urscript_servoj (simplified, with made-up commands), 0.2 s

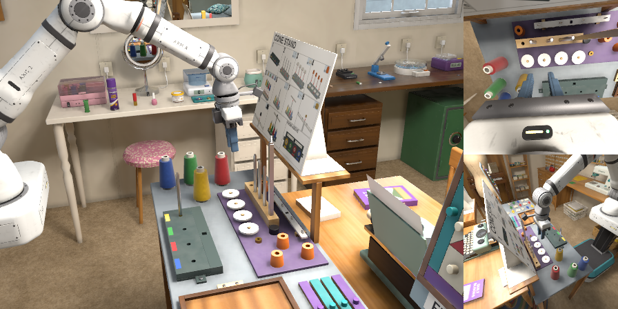R joints 2 40 82 0 53 1, 698 -23 205, 8 0 -100, -5 -100 0, 30. Torso joints 504. Camera 355 -1150 671, 27 88 -39, 95 -30 -3
servoj([0.0356, 0.7036, 1.4357, -0.0018, 0.9204, 0.0178])
rq_move(186)
set_torso([0.504])

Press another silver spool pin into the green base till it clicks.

servoj([0.0216, 0.8225, 1.2258, -0.0018, 1.0048, 0.0316])
